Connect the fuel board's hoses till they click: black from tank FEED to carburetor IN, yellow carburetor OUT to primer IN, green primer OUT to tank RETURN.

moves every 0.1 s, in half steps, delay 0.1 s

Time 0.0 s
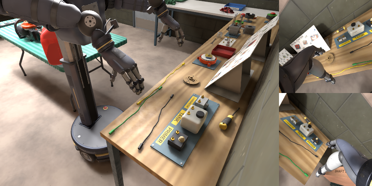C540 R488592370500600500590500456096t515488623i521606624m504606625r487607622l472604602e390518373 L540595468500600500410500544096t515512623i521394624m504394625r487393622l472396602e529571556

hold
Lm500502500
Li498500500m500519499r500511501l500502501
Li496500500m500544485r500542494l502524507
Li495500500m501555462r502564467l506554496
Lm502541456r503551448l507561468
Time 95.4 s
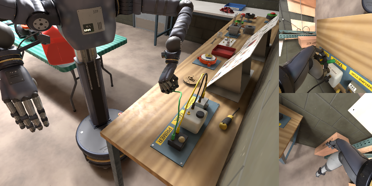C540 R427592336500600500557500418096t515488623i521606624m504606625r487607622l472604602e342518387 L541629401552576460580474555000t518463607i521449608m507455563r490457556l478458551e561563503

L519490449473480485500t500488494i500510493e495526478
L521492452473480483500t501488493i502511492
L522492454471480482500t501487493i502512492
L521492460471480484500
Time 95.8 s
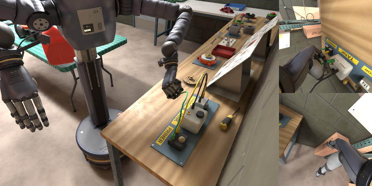C540 R427592336500600500557500418096t515488623i521606624m504606625r487607622l472604602e342519387 L545627390566561456567478571000t518463607i520449608m507455563r490457556l478458551e560570498

L520492464471480484500
L521494468473480483500
L520494470473480483500
L519494474471480482500
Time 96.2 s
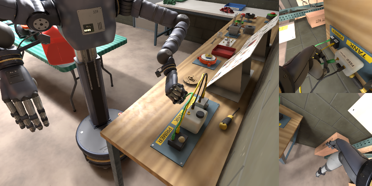C540 R427592336500600500557500418096t515488623i521606624m504606625r487607622l472604602e342519387 L550625383579544456554487583000t518463607i520449608m507455563r490457556l478458551e557581495

L518496478471480482500
L515498483471480482500
L514500487471480482500
L513504491473480483500
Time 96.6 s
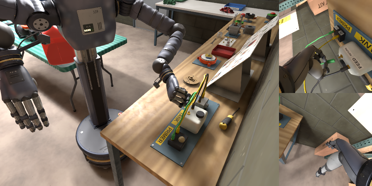C540 R427592336500600500557500418096t515488623i521606624m504606625r487607622l472604602e342519387 L555624379590523463538501593000t518463607i520449608m507455563r490457556l478458551e551593492

L512504495477482486500e475534483
L507506498482488489500
L504506501487492493500t500491495i501509494
L501506502493494494500t500494497i500506496m500500499
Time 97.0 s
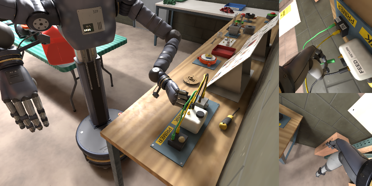C540 R427592336500600500557500418096t515488623i521606624m504606625r487607622l472604602e342518387 L556624379594513468531509595000t518463607i520449608m507455563r490457556l478458551e547599489

L500500500497498497500
Li501506496
hold
hold
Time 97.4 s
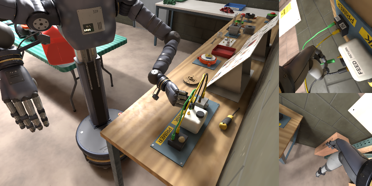C540 R427592336500600500557500418096t515488623i521606624m504606625r487607622l472604602e342518387 L556624379594512469530511595000t518463607i519448608m507455562r490457556l478458551e547599489

L501504502495502505500
L501506502489504512500
L501508502486506513500
L502506500487506511500
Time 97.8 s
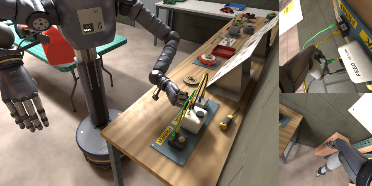C540 R427592336500600500557500418096t515488623i521606624m504606625r487607622l472604602e342518387 L556626379593515466531519593000t518463607i519448608m507455562r490457556l478458551e546600491

L500510500492504508500
L500512500
L500512500500500500500
L500512500
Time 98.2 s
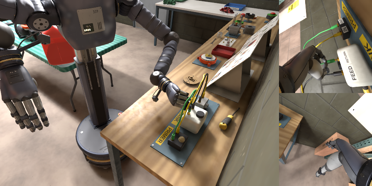C540 R427592336500600500557500418096t515488623i521606624m504606625r487607622l472604602e342518387 L556628379592517464532523592000t517463607i519448608m507455562r490457556l478458551e546602492

L500518502
L500526502t501493496i502507495m500500501
L500532502t501491496i502509495
L500536502t501490495i501510494
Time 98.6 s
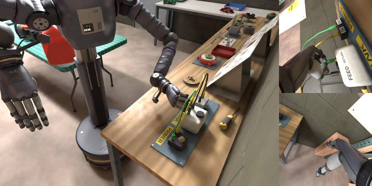C540 R426592336500600500557500418096t515488623i521606624m504606625r487607622l472604602e342518387 L557629379592516464532524592000t518463607i522448608m507455563r490457556l478458551e545603492

L499546506t501489494i500511493
L501542504t502489493i502512492
Lt503489493i503513492e497506497
L501538502t503489493
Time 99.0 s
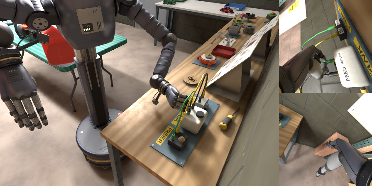C540 R426592337501600500557499418096t515488623i521606624m504606625r487607622l472604602e342518386 L556631379592515464532525591000t516461607i519447608m507455563r490457556l478458551e544603491

L500520500
L500500498
L500494498
L500492500
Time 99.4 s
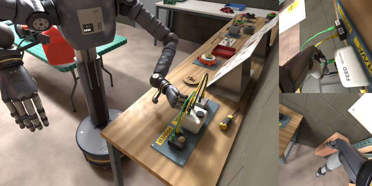C540 R427592336500600500557500418096t515488623i521606624m504606625r487607622l472604602e342519387 L556631379591518464532523592000t516462606i519448608m507455563r490457556l478458551e545603492

L500492500
L500492500
hold
hold
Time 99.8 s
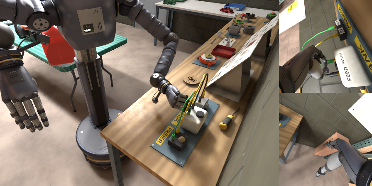C540 R427592336500600500557500418096t515488623i521606624m504606625r487607622l472604602e342519387 L556630379592517464532523592000t517462606i519449608m507455563r490457556l478458551e545602492

hold
L498496501t502493496i501505495m500500502r500501502l501501501
L495494503t501503499i499493498m500501503r500502506l501501503
L488492505t501510501i498485500m499501509r500502505l501503506
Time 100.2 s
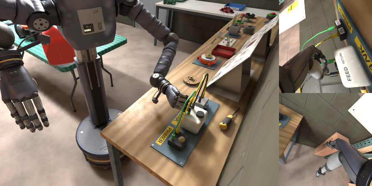C540 R427592336500600500557500418096t515488623i521606624m504606625r487607622l472604602e342518387 L556630379592517464532523592000t517463606i519448607m507455565r490458558l478459552e545603492

L463488515t500512502i498484501r500501507l501502507
L438492525r500501505l500501505
L431484528t500504499i500496500m500501503r500501503l500500502e497506505
L436472525t500500499m500500502r500500502l500500501
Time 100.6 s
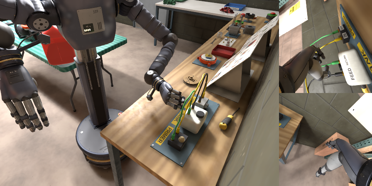C540 R427592336500600500557500418096t515488623i521606624m504606625r487607622l472604602e342518387 L545627383591517464532523592015t517474608i517432608m506456572r490460565l479461559e545604493

L443448522m500500502
L447432522
L463432515
L477448509e509486490
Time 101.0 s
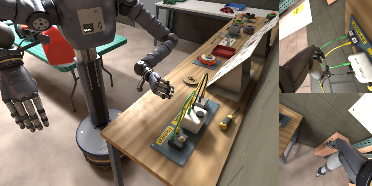C540 R427592336500600500557500418096t515488623i521606624m504606625r487607622l472604602e342518387 L535614388591517464532523592015t517474607i518432608m506456574r490460566l479461559e545603493

L491470504
hold
hold
L500500500
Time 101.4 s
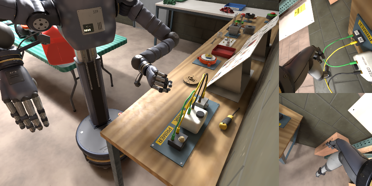C540 R427592336500600500557500418096t515488623i521606624m504606625r487607622l472604602e342519387 L534611388592517464532523592015t517474607i518432608m506456574r490460566l479461559e546601492

hold
hold
hold
hold
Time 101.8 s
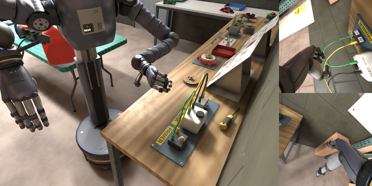C540 R427592336500600500557500418096t515488623i521606624m504606625r487607622l472604602e342518387 L534611388592517464532523592015t517474607i518432608m506456574r490460566l479461559e546601491

hold
hold
hold
hold
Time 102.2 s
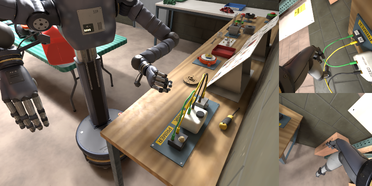C540 R427592336500600500557500418096t515488623i521606624m504606625r487607622l472604602e342518387 L534611388592517464532523592015t517474607i518432608m506456574r490460566l479461559e546601491

hold
hold
hold
hold
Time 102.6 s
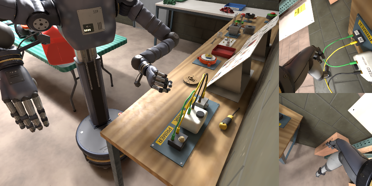C540 R427592336500600500557500418096t515488623i521606624m504606625r487607622l472604602e342518387 L534611388592517464532523592015t517474607i518432608m506456574r490460566l479461560e546601491

done
